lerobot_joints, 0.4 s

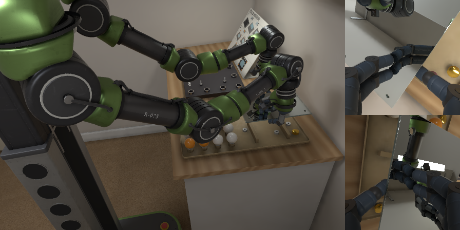R joints -25 45 57 -10 -103 -84, 646 99 948, -14 49 -86, -25 83 51, 29, tips 0 -24 145, 12 22 145, -12 22 146. L joints 5 44 59 -10 -105 -81, 726 227 949, 14 -48 -86, -24 83 -50, 26, tips 0 23 145, 12 -21 146, -12 -21 145. Torso joints 641. Base. Camera 262 -645 1594, 3 80 -61, 98 -13 -12
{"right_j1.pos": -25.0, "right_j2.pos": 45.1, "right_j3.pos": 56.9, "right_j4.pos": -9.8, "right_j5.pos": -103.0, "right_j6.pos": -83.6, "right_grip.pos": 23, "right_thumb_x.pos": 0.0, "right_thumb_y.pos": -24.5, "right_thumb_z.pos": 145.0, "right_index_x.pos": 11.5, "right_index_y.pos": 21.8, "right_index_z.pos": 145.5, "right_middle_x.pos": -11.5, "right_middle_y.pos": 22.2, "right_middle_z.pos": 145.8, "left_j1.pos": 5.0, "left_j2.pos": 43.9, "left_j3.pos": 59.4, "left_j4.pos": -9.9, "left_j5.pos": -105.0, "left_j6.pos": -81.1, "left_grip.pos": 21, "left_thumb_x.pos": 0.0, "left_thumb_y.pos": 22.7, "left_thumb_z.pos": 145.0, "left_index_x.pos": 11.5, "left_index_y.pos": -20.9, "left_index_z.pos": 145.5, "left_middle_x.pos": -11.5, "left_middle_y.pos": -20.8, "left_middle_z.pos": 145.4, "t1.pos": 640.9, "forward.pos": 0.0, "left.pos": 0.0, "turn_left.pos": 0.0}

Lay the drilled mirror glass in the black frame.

{"right_j1.pos": -25.4, "right_j2.pos": 45.2, "right_j3.pos": 57.0, "right_j4.pos": -10.7, "right_j5.pos": -103.3, "right_j6.pos": -83.4, "right_grip.pos": 12, "right_thumb_x.pos": 0.0, "right_thumb_y.pos": -16.3, "right_thumb_z.pos": 142.6, "right_index_x.pos": 11.5, "right_index_y.pos": 17.4, "right_index_z.pos": 144.8, "right_middle_x.pos": -11.5, "right_middle_y.pos": 17.2, "right_middle_z.pos": 144.8, "left_j1.pos": 4.8, "left_j2.pos": 44.0, "left_j3.pos": 59.6, "left_j4.pos": -10.9, "left_j5.pos": -105.5, "left_j6.pos": -81.2, "left_grip.pos": 9, "left_thumb_x.pos": 0.0, "left_thumb_y.pos": 13.0, "left_thumb_z.pos": 141.8, "left_index_x.pos": 11.5, "left_index_y.pos": -17.6, "left_index_z.pos": 145.1, "left_middle_x.pos": -11.5, "left_middle_y.pos": -17.5, "left_middle_z.pos": 145.1, "t1.pos": 641.1, "forward.pos": -1.4, "left.pos": 2.7, "turn_left.pos": 0.3}
